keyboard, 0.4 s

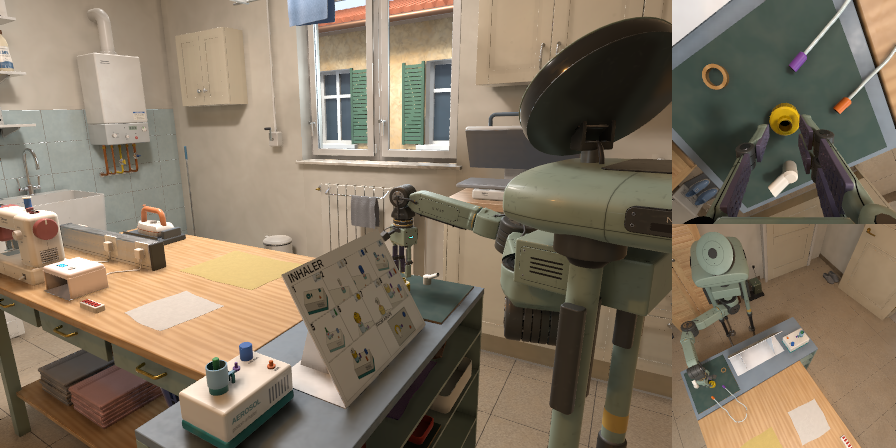R 205 499 1371, 1 100 0, -44 0 90, 38. Base. Camera 1382, -1 24 97, 100 3 0

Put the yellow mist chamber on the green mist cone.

> a1 f10 w1
